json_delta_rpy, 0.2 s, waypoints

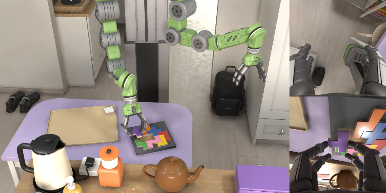R 580 -46 62, 37 13 -92, -34 94 0, 44, tips 18 -29 146, 18 31 147, -18 26 146, -18 -25 146. L 348 527 203, 8 0 -100, 25 -97 2, 126, tips 18 74 147, 18 -74 147, -18 -74 147, -18 74 147. Base. Camera 1948 56 1219, -82 -3 -57, -2 100 -3

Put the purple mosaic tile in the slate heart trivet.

{"right": {"position": {"x": 9.9, "y": 19.9, "z": -7.8}, "rotation": {"roll": 0.0, "pitch": -0.4, "yaw": -4.0}, "grip": 0.23, "thumb": {"thumb_x": 0.0, "thumb_y": 3.4, "thumb_z": -1.0}, "index": {"index_x": 0.0, "index_y": -5.6, "index_z": -0.9}, "middle": {"middle_x": 0.0, "middle_y": -0.1, "middle_z": 0.1}, "ring": {"ring_x": 0.0, "ring_y": 0.1, "ring_z": 0.1}}, "left": {"position": {"x": -0.1, "y": -0.1, "z": 0.1}, "rotation": {"roll": 0.0, "pitch": -0.1, "yaw": 0.0}}, "base": {"forward": 0.0, "left": 0.1, "turn_left": 0.0}}
